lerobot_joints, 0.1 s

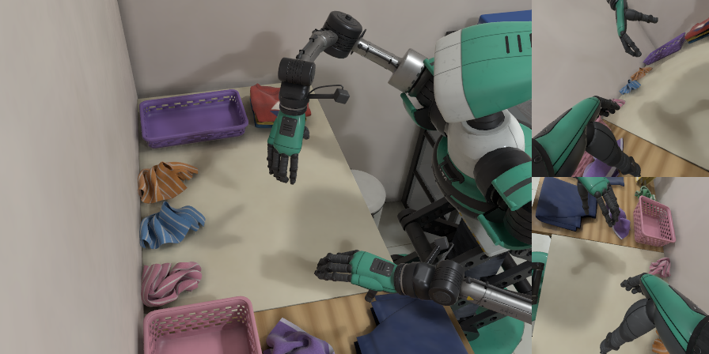R joints 131 35 -90 93 110 -89 4, 502 -77 975, -24 -34 -91, 50 76 -42, 96, tips 15 -12 123, 21 106 124, 4 106 125, -13 107 122, -28 105 102. L joints 106 103 -91 141 88 -26 0, 464 210 876, 35 -26 -90, -70 56 -43, 96, tips 15 12 123, 21 -106 124, 5 -107 125, -13 -107 122, -28 -104 102. Torso joints 117. Base. Camera 750 783 1772, -14 -71 -69, -98 20 0
{"right_j1.pos": 131.2, "right_j2.pos": 34.8, "right_j3.pos": -90.3, "right_j4.pos": 93.4, "right_j5.pos": 110.4, "right_j6.pos": -89.4, "right_j7.pos": 4.5, "right_grip.pos": 100, "right_thumb_x.pos": 15.3, "right_thumb_y.pos": -12.0, "right_thumb_z.pos": 123.1, "right_index_x.pos": 21.0, "right_index_y.pos": 105.6, "right_index_z.pos": 124.2, "right_middle_x.pos": 4.2, "right_middle_y.pos": 106.4, "right_middle_z.pos": 125.0, "right_ring_x.pos": -12.6, "right_ring_y.pos": 106.8, "right_ring_z.pos": 121.8, "right_little_x.pos": -27.6, "right_little_y.pos": 104.7, "right_little_z.pos": 101.8, "left_j1.pos": 106.5, "left_j2.pos": 102.9, "left_j3.pos": -91.2, "left_j4.pos": 141.3, "left_j5.pos": 87.9, "left_j6.pos": -25.7, "left_j7.pos": -0.1, "left_grip.pos": 100, "left_thumb_x.pos": 15.2, "left_thumb_y.pos": 12.4, "left_thumb_z.pos": 122.9, "left_index_x.pos": 20.9, "left_index_y.pos": -106.0, "left_index_z.pos": 124.0, "left_middle_x.pos": 4.5, "left_middle_y.pos": -106.6, "left_middle_z.pos": 125.0, "left_ring_x.pos": -12.6, "left_ring_y.pos": -107.2, "left_ring_z.pos": 121.6, "left_little_x.pos": -28.3, "left_little_y.pos": -104.3, "left_little_z.pos": 102.1, "t1.pos": 116.6, "forward.pos": 0.0, "left.pos": 0.0, "turn_left.pos": 0.0}

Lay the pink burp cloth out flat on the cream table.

{"right_j1.pos": 131.5, "right_j2.pos": 35.0, "right_j3.pos": -90.1, "right_j4.pos": 94.2, "right_j5.pos": 110.5, "right_j6.pos": -89.5, "right_j7.pos": 5.0, "right_grip.pos": 100, "right_thumb_x.pos": 15.1, "right_thumb_y.pos": -12.0, "right_thumb_z.pos": 123.1, "right_index_x.pos": 20.9, "right_index_y.pos": 106.3, "right_index_z.pos": 124.0, "right_middle_x.pos": 4.2, "right_middle_y.pos": 106.9, "right_middle_z.pos": 125.2, "right_ring_x.pos": -12.6, "right_ring_y.pos": 106.6, "right_ring_z.pos": 121.8, "right_little_x.pos": -28.1, "right_little_y.pos": 105.4, "right_little_z.pos": 101.7, "left_j1.pos": 106.6, "left_j2.pos": 103.7, "left_j3.pos": -91.0, "left_j4.pos": 141.9, "left_j5.pos": 88.4, "left_j6.pos": -25.7, "left_j7.pos": -0.5, "left_grip.pos": 100, "left_thumb_x.pos": 15.0, "left_thumb_y.pos": 12.3, "left_thumb_z.pos": 122.9, "left_index_x.pos": 20.8, "left_index_y.pos": -106.2, "left_index_z.pos": 124.5, "left_middle_x.pos": 4.4, "left_middle_y.pos": -106.4, "left_middle_z.pos": 125.0, "left_ring_x.pos": -12.6, "left_ring_y.pos": -107.0, "left_ring_z.pos": 121.6, "left_little_x.pos": -28.6, "left_little_y.pos": -104.8, "left_little_z.pos": 101.7, "t1.pos": 116.4, "forward.pos": 17.6, "left.pos": -0.7, "turn_left.pos": 0.0}
